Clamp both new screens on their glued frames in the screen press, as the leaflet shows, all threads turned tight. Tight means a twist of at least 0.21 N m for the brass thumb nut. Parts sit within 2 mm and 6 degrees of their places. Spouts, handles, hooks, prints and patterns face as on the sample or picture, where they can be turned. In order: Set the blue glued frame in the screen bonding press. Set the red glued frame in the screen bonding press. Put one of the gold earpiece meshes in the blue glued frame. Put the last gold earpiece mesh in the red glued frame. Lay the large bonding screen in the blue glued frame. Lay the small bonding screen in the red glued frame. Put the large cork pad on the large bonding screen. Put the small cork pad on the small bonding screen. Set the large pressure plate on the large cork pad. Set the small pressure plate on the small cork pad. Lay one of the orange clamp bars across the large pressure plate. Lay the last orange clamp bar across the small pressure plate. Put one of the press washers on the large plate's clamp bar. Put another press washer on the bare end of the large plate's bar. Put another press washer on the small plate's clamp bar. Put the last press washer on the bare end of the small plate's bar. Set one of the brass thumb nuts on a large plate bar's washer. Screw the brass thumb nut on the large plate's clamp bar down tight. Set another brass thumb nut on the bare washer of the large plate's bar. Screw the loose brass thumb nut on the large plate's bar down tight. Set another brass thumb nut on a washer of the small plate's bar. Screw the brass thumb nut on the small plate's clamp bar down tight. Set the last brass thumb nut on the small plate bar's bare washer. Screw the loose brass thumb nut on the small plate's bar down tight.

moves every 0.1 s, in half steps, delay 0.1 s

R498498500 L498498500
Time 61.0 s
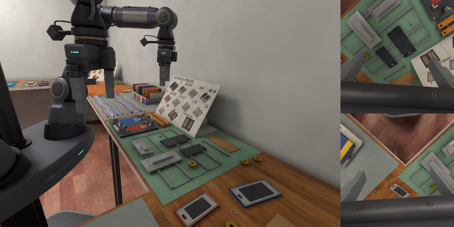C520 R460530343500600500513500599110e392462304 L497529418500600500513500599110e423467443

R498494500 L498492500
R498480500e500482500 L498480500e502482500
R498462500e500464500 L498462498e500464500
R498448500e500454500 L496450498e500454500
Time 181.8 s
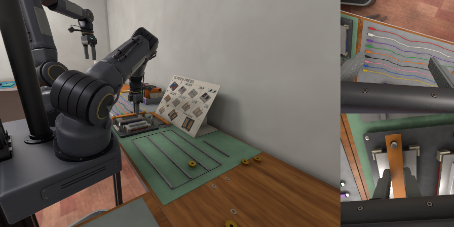C520 R453590482500600500555500417022e476492418 L377513513500600500430500571110e359448437

hold
hold
R500498498500500500510
R500498498500500500509
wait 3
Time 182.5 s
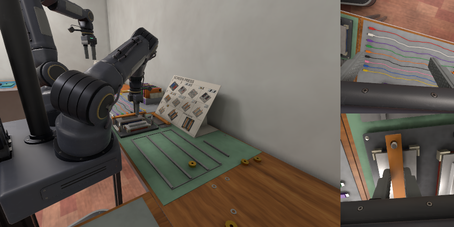C520 R452590482500600499555499417026e476492418 L377513513500600500430500571110e359448437

hold
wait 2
R498502498502500500487
R498506498
hold
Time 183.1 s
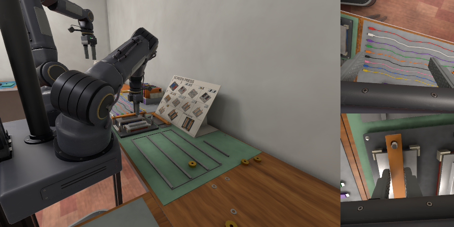C520 R452590482500600500555500417022e476492418 L377513513500600500430500571110e359448437

hold
R498502498500500500494
R498498498
R496498498500500500500
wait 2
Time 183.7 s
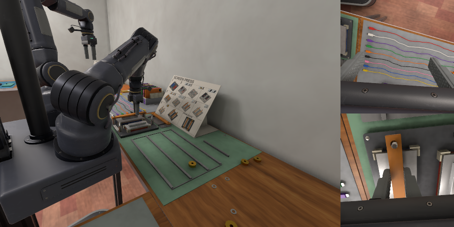C520 R452590482501600500556499417022e475492418 L377513513500600500430500571110e359448437

hold
R498496496
R500496496
hold
hold
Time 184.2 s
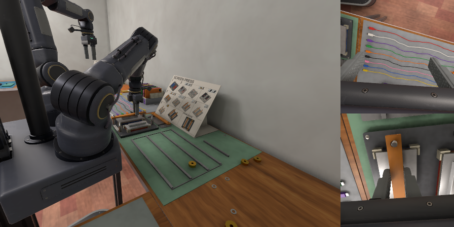C520 R452590482501600500556499417022e475492418 L377513513500600500430500571110e359448437

R500498496
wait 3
R502500496
hold
R502502498
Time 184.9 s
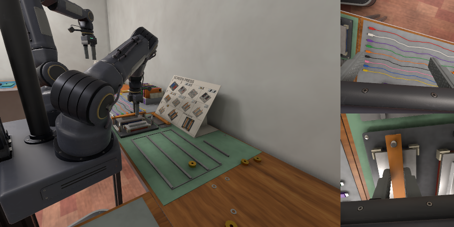C520 R452590481500600500556500417022e475491418 L377513513500600500430500571110e359448437

R500502498
R500504498
hold
hold
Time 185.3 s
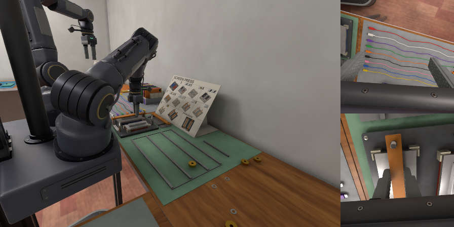C520 R452591482500600500556500417022e475492418 L377513513500600500430500571110e359448437

hold
R500498496500500500510
R500498496500500500509
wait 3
R500498498
